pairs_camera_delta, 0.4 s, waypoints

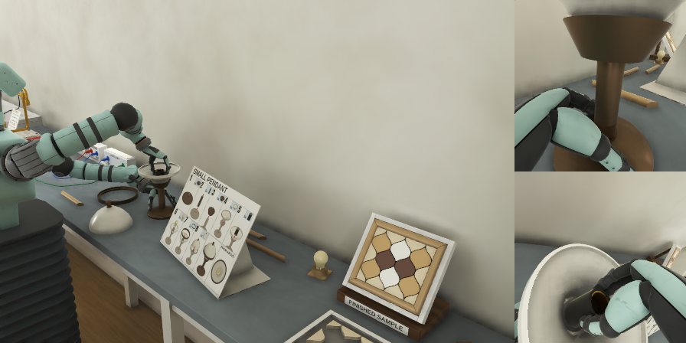R -386 4 1906, 0 94 35, 98 6 -17, 32, tips 12 17 104, 18 61 105, 3 61 105. L -388 145 1957, 25 85 -46, -96 17 -20, 81, tips 15 8 103, 18 -89 104, 4 -90 105. Base. Camera 845, 0 -94 -35

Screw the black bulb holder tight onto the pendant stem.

R: position x=+2 y=+1 z=+0 rotation rx=+0.1 ry=+45.7 rz=+16.9 grip=-15 thumb thumb_x=+4 thumb_y=+26 thumb_z=-8 index index_x=-1 index_y=-16 index_z=-5 middle middle_x=+0 middle_y=-8 middle_z=-3 | L: position x=+0 y=+6 z=+2 rotation rx=+0.1 ry=-0.3 rz=+0.7 grip=-9 thumb thumb_x=-4 thumb_y=-2 thumb_z=+0 index index_x=+0 index_y=+0 index_z=+0 middle middle_x=-5 middle_y=+6 middle_z=+0 | base forward=+0 left=+1 turn_left=+0.0
